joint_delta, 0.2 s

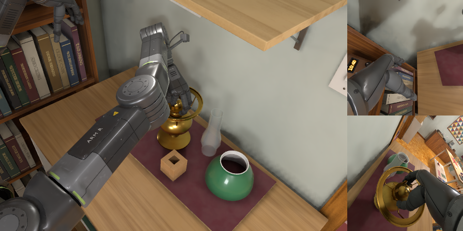R joints 106 14 -112 41 88 -114 140, 604 -282 180, 0 0 -100, -51 -86 1, 57, tips 15 10 124, 24 82 125, 6 82 125, -10 42 56, -22 42 51. L joints 86 5 -30 80 26 -115 32, 598 84 351, 0 0 -100, -100 0 0, 96, tips 15 12 123, 21 -106 124, 4 -106 125, -13 -107 122, -28 -104 102. Torso joints 229. Base. Camera -61 -502 850, 66 22 -72, 38 -92 5

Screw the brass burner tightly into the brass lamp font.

R515525500568481522470502t500499500i500502500m500501500r500500500l501500501 B500500500
